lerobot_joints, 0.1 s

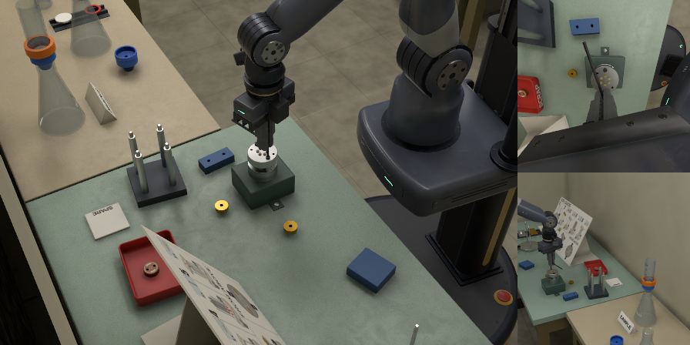R joints -4 19 103 0 58 68, 418 23 143, 0 0 -100, -90 -43 0, 3. Torso joints 420. Base. Camera 741 886 1009, -24 -66 -72, -93 36 -2
{"j1.pos": -3.5, "j2.pos": 18.6, "j3.pos": 103.4, "j4.pos": 0.3, "j5.pos": 57.8, "j6.pos": 68.0, "grip.pos": 3, "t1.pos": 420.4, "forward.pos": 0.0, "left.pos": 0.0, "turn_left.pos": 0.0}

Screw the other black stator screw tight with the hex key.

{"j1.pos": -3.7, "j2.pos": 19.0, "j3.pos": 102.8, "j4.pos": 0.3, "j5.pos": 58.0, "j6.pos": 39.6, "grip.pos": 0, "t1.pos": 420.4, "forward.pos": 0.0, "left.pos": 0.0, "turn_left.pos": 0.0}
